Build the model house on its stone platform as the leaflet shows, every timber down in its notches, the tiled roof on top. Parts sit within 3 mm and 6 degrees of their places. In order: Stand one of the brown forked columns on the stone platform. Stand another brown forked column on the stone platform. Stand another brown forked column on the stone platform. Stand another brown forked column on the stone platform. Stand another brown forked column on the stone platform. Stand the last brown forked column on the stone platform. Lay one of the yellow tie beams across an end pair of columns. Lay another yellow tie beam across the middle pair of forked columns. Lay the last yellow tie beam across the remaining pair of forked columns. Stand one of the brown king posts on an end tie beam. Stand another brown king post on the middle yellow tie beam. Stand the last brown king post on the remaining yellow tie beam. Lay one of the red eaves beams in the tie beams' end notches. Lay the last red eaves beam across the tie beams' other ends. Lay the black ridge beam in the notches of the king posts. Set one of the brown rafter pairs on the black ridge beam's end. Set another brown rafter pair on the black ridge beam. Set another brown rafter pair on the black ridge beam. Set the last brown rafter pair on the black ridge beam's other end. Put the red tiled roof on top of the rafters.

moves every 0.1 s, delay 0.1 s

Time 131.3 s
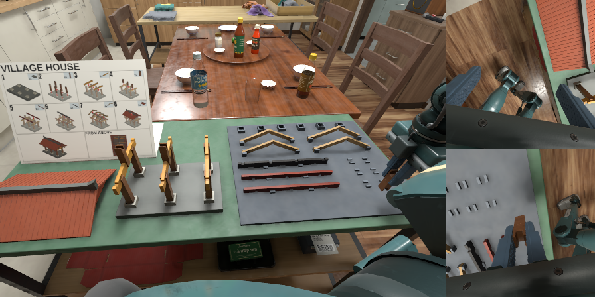C543 R599596329500600500509500400015e628533261 L390559281500600500548500588110e374517209 E474543

R500485500
R500493500
R500498500
hold
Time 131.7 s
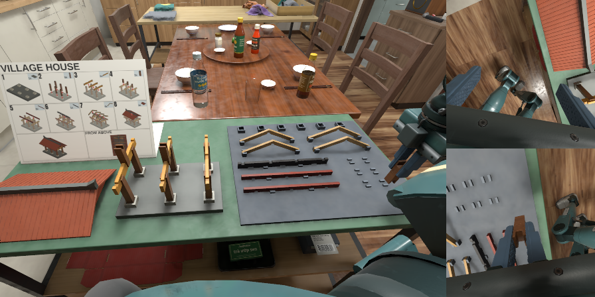C543 R599592329501600499508499400015e628533260 L390559281500600500548500588110e374517209 E474543

R500500500
R499500500
R491499501
R481498503
R470497505
R460497506e498507529
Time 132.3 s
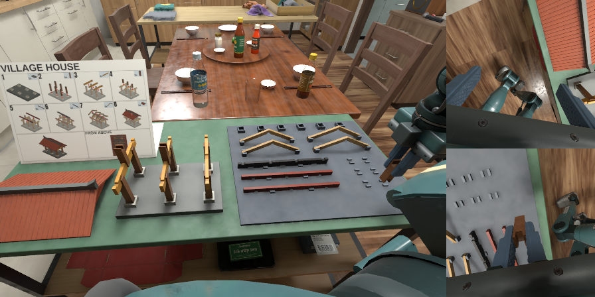C543 R593591330501600499508499400015e628533265 L390559281500600500548500588110e374517209 E474543

R453496506e496509536
R451495506
R450495507
R450495507
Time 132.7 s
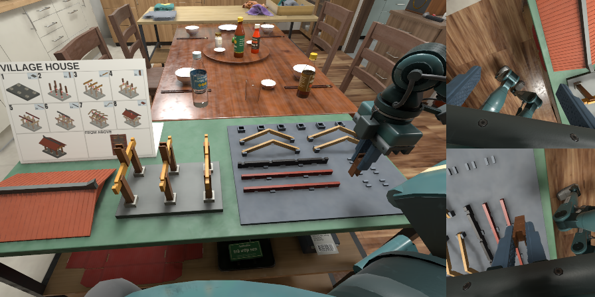C543 R572589333501600500508499400015e624536283 L390559281500600500548500588110e374516209 E474543

R450495507
R450495507
R450495507
R450495507
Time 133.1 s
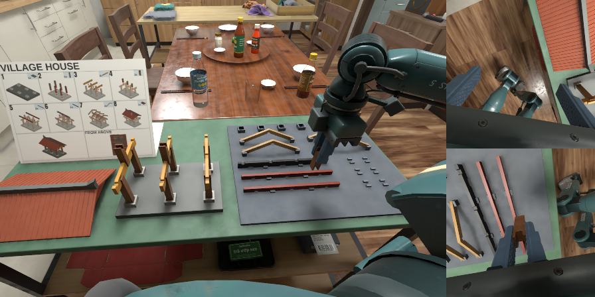C543 R549587336501600499508499400015e614541305 L390559281500600500548500588110e374516209 E474543

R451495507e463505543
R450495507e459502540
R450495507e457502536
R450496507
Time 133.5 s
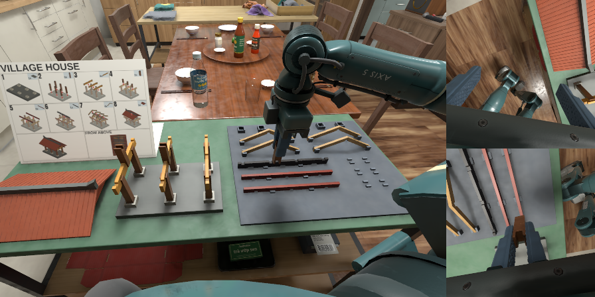C543 R526585339501600499508499400015e596543323 L390559281500600500548500588110e374517209 E474543

R450496507
R451496507
R453497506
R456499506
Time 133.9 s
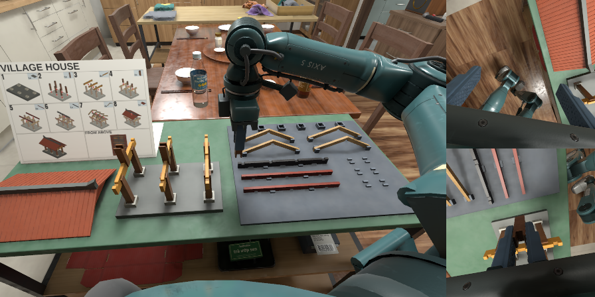C543 R504583342501600499508499400015e574544334 L390559281500600500548500588110e374516209 E474543

R466502505
R477503503
R488502502
hold
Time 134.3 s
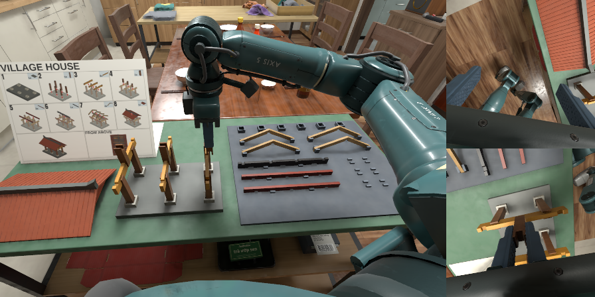C543 R491584343501600500508500400015e564544337 L390559281500600500548500588110e374516209 E474543

hold
hold
hold
R500504499
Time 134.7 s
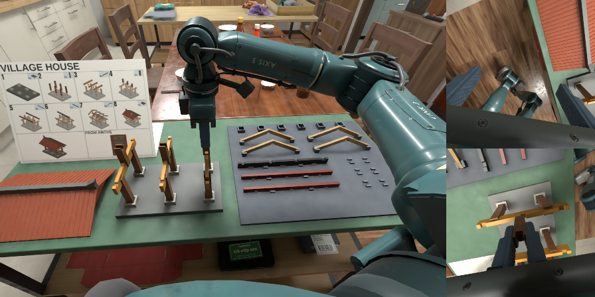C543 R491584344500600500508500400015e564544337 L390559281500600500548500588110e374516209 E474543

R500508499501500500500
R500508500
R500507500
R500508500
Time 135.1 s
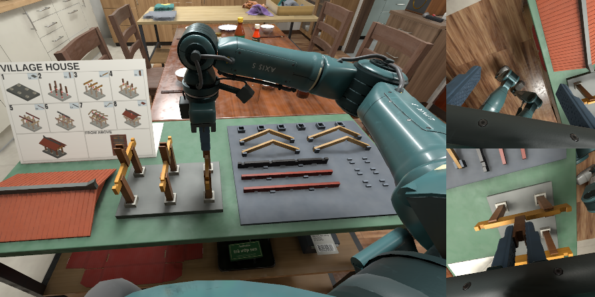C543 R491587344500600501508501400015e564546336 L390559281500600500548500588110e374517209 E474543

R500509500
R500509500
R500507500
hold
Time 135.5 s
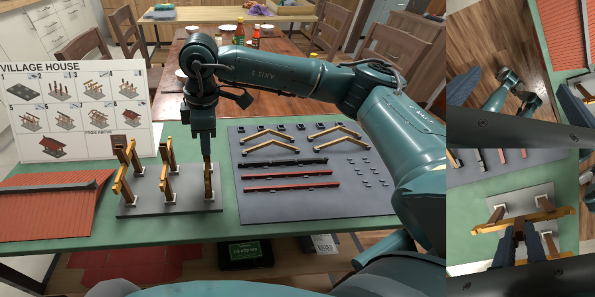C543 R491591343500600501509501400015e564547336 L390559281500600500548500588110e374517209 E474543

hold
R500501500500500500514
hold
hold
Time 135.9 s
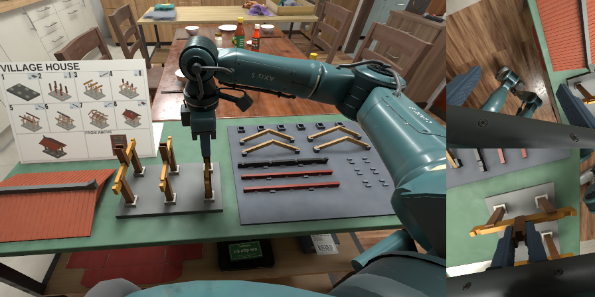C543 R491591343500600501509501400026e564547336 L390559281500600500548500588110e374517209 E474543

hold
hold
hold
R500491500
R501481500500500500497
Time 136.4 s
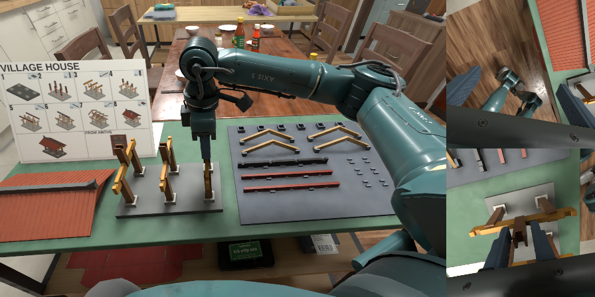C543 R491590343500600501509501400029e564547336 L390559281500600500548500588110e374516209 E474543

R501474500
R502473500e500480501
R507482500e507479499 Le500500500
R515495502e514491497
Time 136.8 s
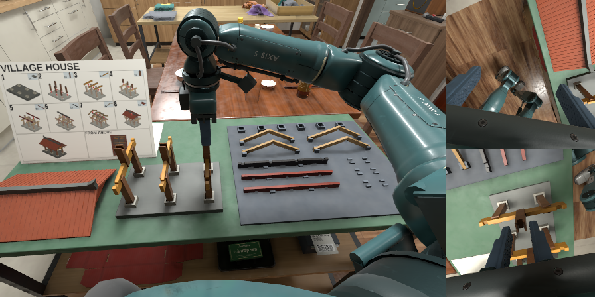C543 R492580344500600501508501400026e566539336 L390559281500600500548500588110e374517209 E474543

R524508503e525501494
R532517504e531506492
R538523505
R542527506
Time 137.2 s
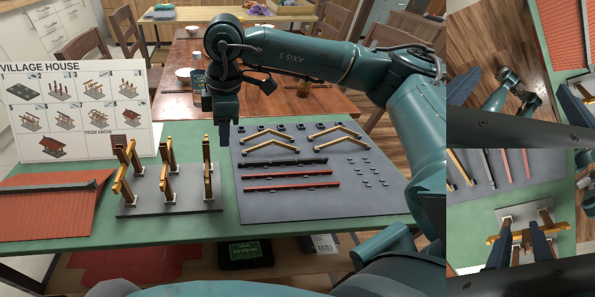C543 R506586345500600501508501400026e579541332 L390559281500600500548500588110e374516209 E474543

R544528506
R545528506499500500500
R544527506
R544527506
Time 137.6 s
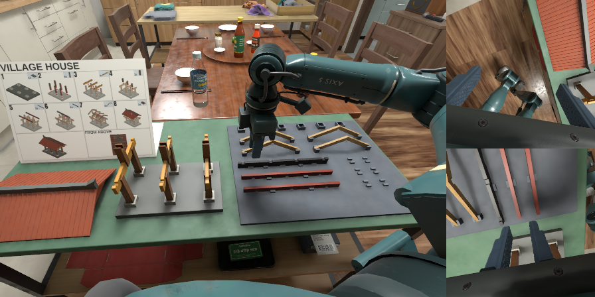C543 R526598348500600500509500400026e596545323 L390559281500600500548500588110e374516209 E474543

R544527506
R543527506
R542526506
R539524505
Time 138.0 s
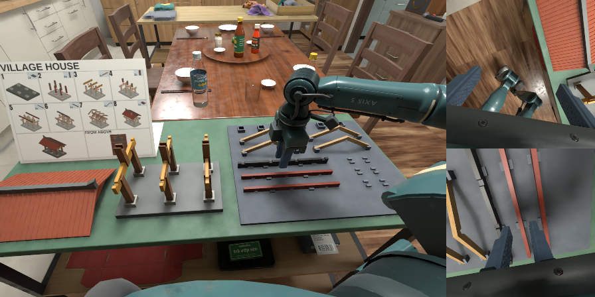C543 R545610351500600500509500400026e608545312 L390559281500600500548500588110e374516209 E474543

R530519504
R521513503
R511507502
hold
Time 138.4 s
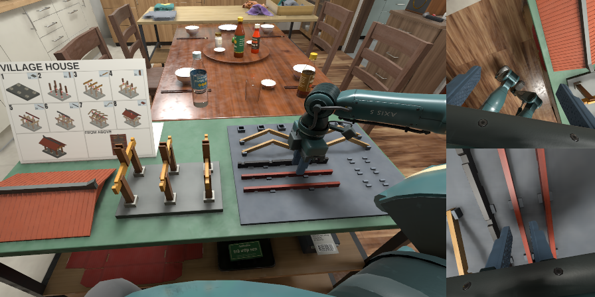C543 R555617352500600500509500400026e612545307 L390559281500600500548500588110e374516209 E474543

R500500500
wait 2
R499505500
R499511500
R500514500499500499500
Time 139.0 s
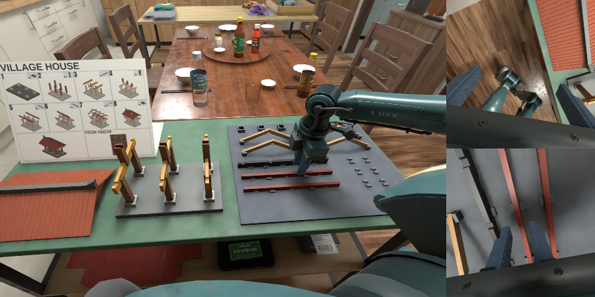C543 R555618352500600500509500400026e612545307 L390559281500600500548500588110e374516209 E474543

R500513500
R500510500500500500500
R500506500
hold
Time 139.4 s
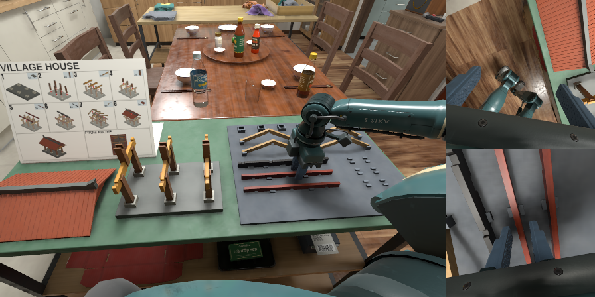C543 R555623352501600499509499400026e611547308 L390559281500600500548500588110e374516209 E474543

R500501500
R500500500500500500474
hold
hold
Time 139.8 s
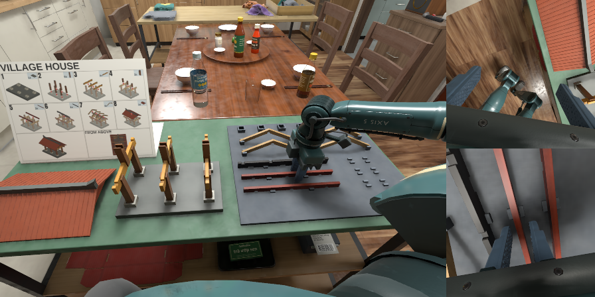C543 R555624352501600499509499400021e611547308 L390559281500600500548500588110e374516209 E474543

hold
hold
hold
R500499500
R500490500
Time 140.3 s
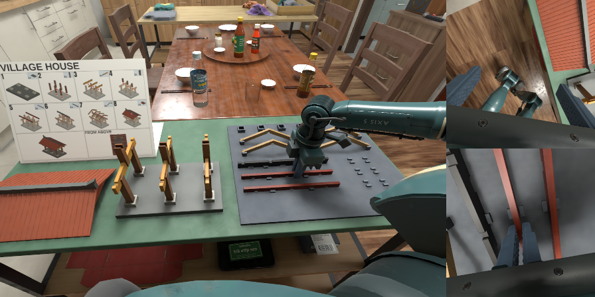C543 R555624352501600499509499400007e611547308 L390559281500600500548500588110e374516209 E474543

R500480500
R500471499
R500464499
R500464500
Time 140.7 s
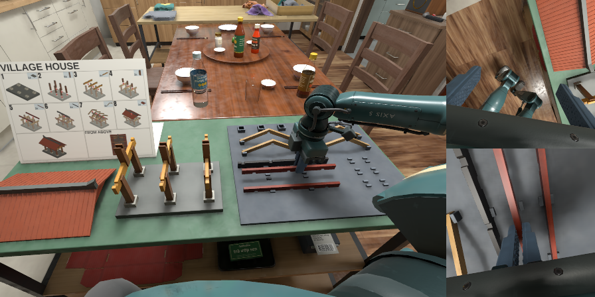C543 R555613352501600499509499400007e613544306 L390559281500600500548500588110e374516209 E474543

R500469500
R500477500
R500485500
R500493500
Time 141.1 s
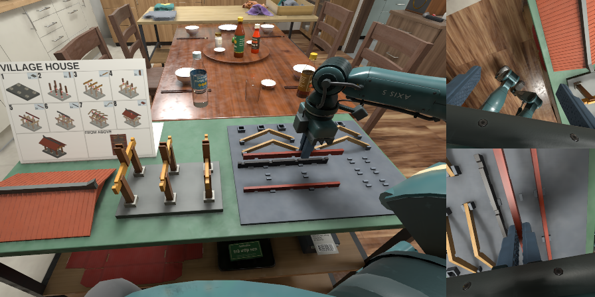C543 R555601352501600499509499400007e613543306 L390559281500600500548500588110e374516209 E474543

hold
hold
R494492501
R487483501
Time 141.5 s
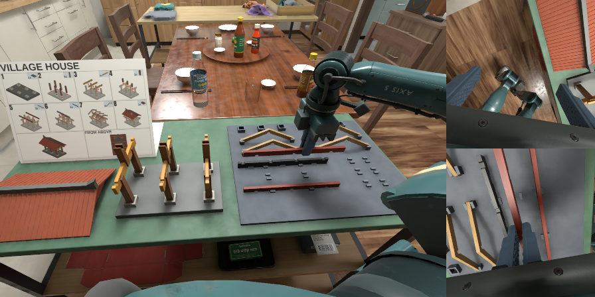C543 R555600352501600499509499400007e613543307 L390559281500600500548500588110e374516209 E474543

R479474502
R473467503
R470463503e480493524
R470464502
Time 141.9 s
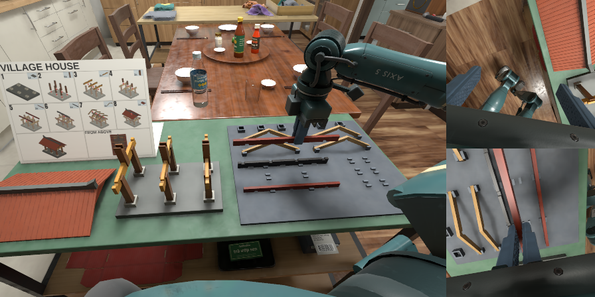C543 R544587353501600499508499400007e605541315 L390559281500600500548500588110e374516209 E474543

R471472502
R470484503
R464495504
R456503505
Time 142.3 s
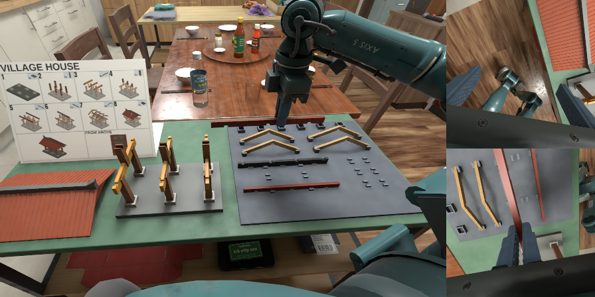C543 R530577355501600499508499400007e594540325 L390559281500600500548500588110e374516209 E474543

R451509505
R449511505
R449512505
R449512506
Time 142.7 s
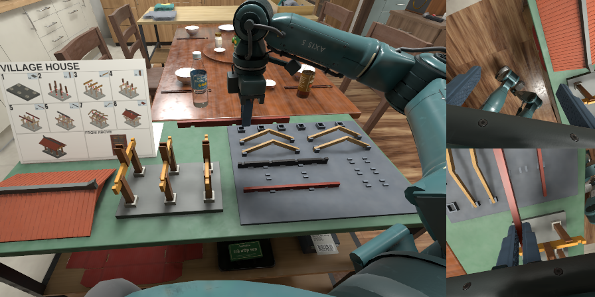C543 R509581357501600499508499400007e575542334 L390559281500600500548500588110e374516209 E474543

R448511506
R448511505
R451511505
R455511505501500501500
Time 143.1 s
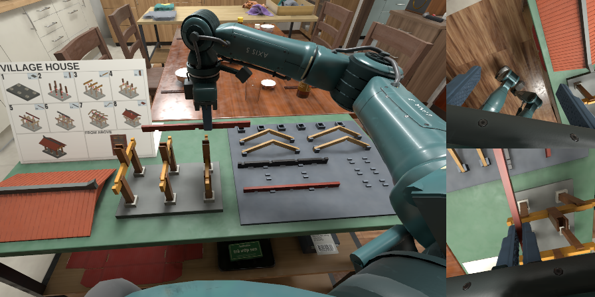C543 R486586359502600499508499400007e553543338 L390559281500600500548500588110e374516209 E474543

R465510504
R476508503
R487504502
hold
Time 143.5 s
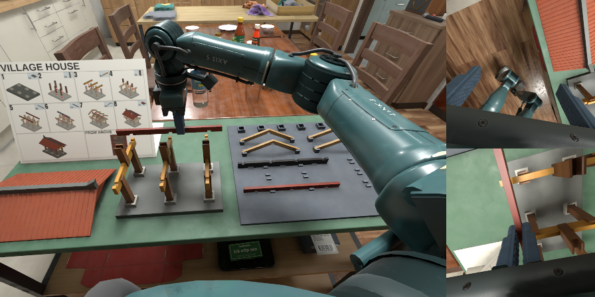C543 R472590360501600500508500400007e542544337 L390559281500600500548500588110e374516209 E474543

hold
hold
hold
R500505500
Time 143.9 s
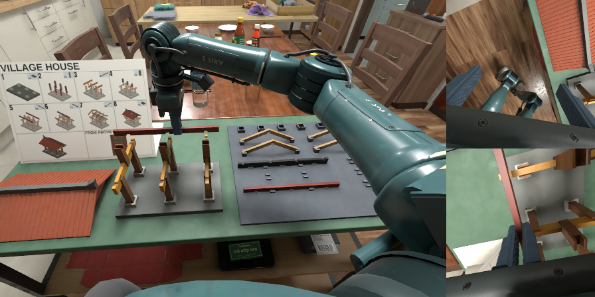C543 R471590360501600500508500400007e542544337 L390559281500600500548500588110e374516209 E474543

R500510500
R500511500
R500509500
R500507500
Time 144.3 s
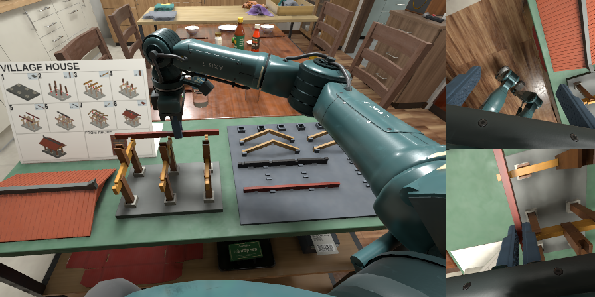C543 R471594360501600500508500400007e542546337 L390559281500600500548500588110e374516209 E474543

R500506500
R500505500
R500505500
R500504501
